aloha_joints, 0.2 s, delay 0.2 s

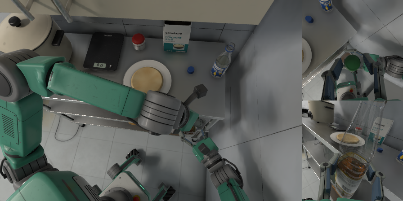R joints 138 8 18 112 -80 55 -157, 517 -12 65, 26 95 -18, 96 -26 0, 56. L joints 141 10 67 88 120 63 79, 517 -20 200, 43 -20 -88, 7 -96 26, 49. Torso joints 76. Camera 360 -57 736, 19 30 -93, 70 -71 -9
[2.456, 0.171, 1.178, 1.537, 2.097, 1.106, 1.371, 0.42, 2.403, 0.137, 0.313, 1.958, -1.394, 0.957, -2.743, 0.48, 0.076]

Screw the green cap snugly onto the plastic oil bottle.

[2.440, 0.043, 1.102, 1.280, 2.370, 1.330, 1.864, 0.42, 2.404, 0.137, 0.312, 1.959, -1.394, 0.957, -2.742, 0.43, 0.076]
